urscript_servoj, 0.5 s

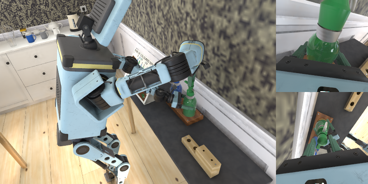R joints 133 26 -119 79 114 -76 101, 575 -183 281, 0 0 -100, -83 -55 0, 44. L joints 84 -4 -105 67 -24 -41 105, 582 -190 115, 78 -57 -25, -59 -81 -2, 84. Torso joints 452. Base. Camera -20 -923 941, 26 75 -61, 91 -40 -11
servoj([2.3197, 0.4603, -2.0818, 1.3800, 1.9825, -1.3240, 1.7656]) # right
rq_move(153) # right
servoj([1.4593, -0.0722, -1.8373, 1.1670, -0.4128, -0.7207, 1.8299]) # left
rq_move(61) # left
set_torso([0.452])
set_base([0.000, 0.000, 0.0000])

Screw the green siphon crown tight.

servoj([2.2565, 0.4899, -1.9637, 1.3774, 1.8992, -1.3984, 0.6571]) # right
servoj([1.4640, -0.0714, -1.8372, 1.1751, -0.4076, -0.7247, 1.8238]) # left
rq_move(84) # left
set_torso([0.451])
